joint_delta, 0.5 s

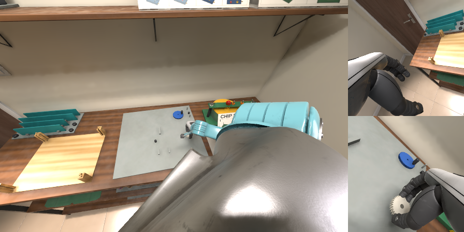R joints -30 38 3 114 0 -61 67, 283 -447 63, 0 0 -100, 73 -68 0, 34, tips 15 19 124, 24 67 126, 7 68 125. L joints 47 71 -14 122 65 -102 45, 412 401 464, 0 0 -100, -97 -26 0, 60, tips 15 -9 125, 23 -84 126, 7 -85 126. Torso joints 498. Base. Head -49 48. Camera 74 -59 704, 45 -51 -74, -75 -66 0

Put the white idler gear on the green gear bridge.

R456570659682638306487485t502522496i499489497m499491497 L503499499500500497500501t500500500i500500500m500500500 T499
